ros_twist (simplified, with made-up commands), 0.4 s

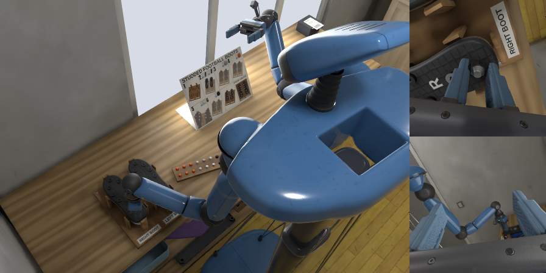R 565 -167 1445, -26 96 13, 93 29 -24, 94. L 373 448 933, 0 0 -100, -88 48 0, 26. Base. Camera -356 683 2388, 49 -38 -79, -57 -82 4

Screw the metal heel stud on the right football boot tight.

right_twist: {linear: {x: 0.000, y: 0.000, z: 0.000}, angular: {x: 0.00, y: 0.00, z: 0.00}}
right_gripper: {position: 0.094}
left_twist: {linear: {x: 0.001, y: 0.000, z: -0.002}, angular: {x: 0.00, y: 0.00, z: 2.02}}
left_gripper: {position: 0.026}
cmd_vel: {linear: {x: 0.000, y: 0.000}, angular: {z: 0.000}}
